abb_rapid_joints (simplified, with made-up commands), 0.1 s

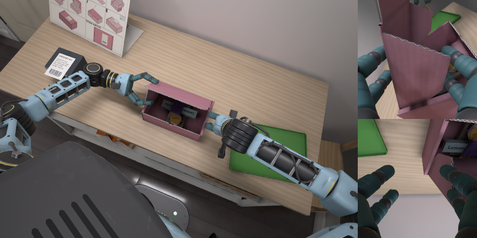R joints 94 54 -104 131 57 -68 -13, 458 -129 177, 48 13 -87, -14 99 7, 54, tips 19 -35 131, 19 35 131, -19 50 131, -19 -35 131. L joints 29 50 -47 77 150 -65 -55, 489 147 139, 12 -99 -8, -78 -4 -62, 61, tips 19 36 131, 19 -41 131, -19 -41 131, -19 38 131. Torso joints 727. Base. Camera 137 -57 862, 37 9 -92, 37 -93 6
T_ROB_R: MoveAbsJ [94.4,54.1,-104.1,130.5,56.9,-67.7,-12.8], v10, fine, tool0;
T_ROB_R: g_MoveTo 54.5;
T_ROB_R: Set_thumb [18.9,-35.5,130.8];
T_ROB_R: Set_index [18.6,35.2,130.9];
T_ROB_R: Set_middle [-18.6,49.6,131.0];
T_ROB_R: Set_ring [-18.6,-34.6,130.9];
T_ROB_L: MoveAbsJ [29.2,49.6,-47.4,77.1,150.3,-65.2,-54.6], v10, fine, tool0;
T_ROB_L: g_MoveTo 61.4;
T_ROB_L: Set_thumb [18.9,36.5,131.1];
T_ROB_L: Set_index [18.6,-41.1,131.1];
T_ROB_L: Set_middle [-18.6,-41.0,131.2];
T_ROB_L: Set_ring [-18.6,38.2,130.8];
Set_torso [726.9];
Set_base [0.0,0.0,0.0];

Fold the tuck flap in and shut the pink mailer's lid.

T_ROB_R: MoveAbsJ [99.1,54.5,-101.7,124.3,72.0,-68.3,-34.5], v300, fine, tool0;
T_ROB_R: g_MoveTo 54.6;
T_ROB_R: Set_thumb [18.9,-35.4,130.8];
T_ROB_R: Set_index [18.6,35.3,130.9];
T_ROB_R: Set_middle [-18.6,32.6,131.0];
T_ROB_R: Set_ring [-18.6,-34.7,130.5];
T_ROB_L: MoveAbsJ [29.2,49.9,-47.3,76.7,150.4,-65.4,-54.6], v20, fine, tool0;
T_ROB_L: g_MoveTo 45.6;
T_ROB_L: Set_thumb [18.9,30.5,130.1];
T_ROB_L: Set_index [18.6,-26.1,130.1];
T_ROB_L: Set_middle [-18.6,-26.0,130.3];
T_ROB_L: Set_ring [-18.6,26.2,129.8];
Set_base [0.0,-0.2,0.0];
